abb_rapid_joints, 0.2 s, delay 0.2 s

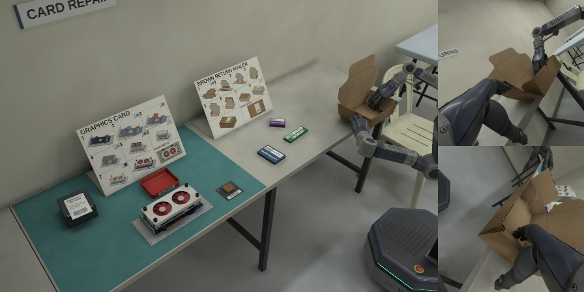R joints 41 39 -56 87 58 -81 -75, 518 -143 824, 31 -9 -95, 1 100 -9, 96, tips 15 -12 123, 21 96 126, 4 106 125, -13 107 122, -28 104 102. L joints 38 0 3 101 80 -90 -79, 423 216 871, 47 -49 -73, -50 54 -68, 96, tips 15 13 123, 21 -104 125, 4 -107 125, -13 -107 122, -28 -104 102. Torso joints 549. Base. Camera -289 1687 1988, 60 -50 -63, -64 -77 0
T_ROB_R: MoveAbsJ [41.2,38.7,-56.1,86.5,57.8,-81.2,-75.3], vmax, fine, tool0;
T_ROB_R: g_MoveTo 96.0;
T_ROB_R: Set_thumb [15.3,-12.2,122.6];
T_ROB_R: Set_index [20.8,95.6,126.1];
T_ROB_R: Set_middle [3.8,106.3,125.1];
T_ROB_R: Set_ring [-12.8,106.7,121.9];
T_ROB_R: Set_little [-28.1,104.4,102.2];
T_ROB_L: MoveAbsJ [38.5,-0.5,3.2,101.4,79.8,-90.4,-79.3], vmax, fine, tool0;
T_ROB_L: g_MoveTo 96.0;
T_ROB_L: Set_thumb [15.0,12.8,122.6];
T_ROB_L: Set_index [21.0,-103.9,124.8];
T_ROB_L: Set_middle [4.2,-106.6,124.9];
T_ROB_L: Set_ring [-12.5,-106.9,121.6];
T_ROB_L: Set_little [-28.1,-104.4,102.2];
Set_torso [548.8];
Set_base [0.0,0.0,0.0];

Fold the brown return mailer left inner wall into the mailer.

T_ROB_R: MoveAbsJ [40.5,38.7,-57.0,85.8,56.2,-81.1,-74.9], vmax, fine, tool0;
T_ROB_R: Set_thumb [14.6,-11.6,123.0];
T_ROB_R: Set_index [23.7,93.7,127.0];
T_ROB_R: Set_middle [3.6,105.8,125.2];
T_ROB_R: Set_ring [-12.9,106.3,121.9];
T_ROB_R: Set_little [-28.2,104.3,102.2];
T_ROB_L: MoveAbsJ [30.5,4.5,-4.0,111.2,65.6,-87.1,-61.1], vmax, fine, tool0;
T_ROB_L: Set_thumb [15.1,12.7,122.7];
T_ROB_L: Set_index [20.8,-107.6,123.5];
T_ROB_L: Set_middle [3.9,-106.0,125.0];
Set_base [-0.1,0.0,0.0];
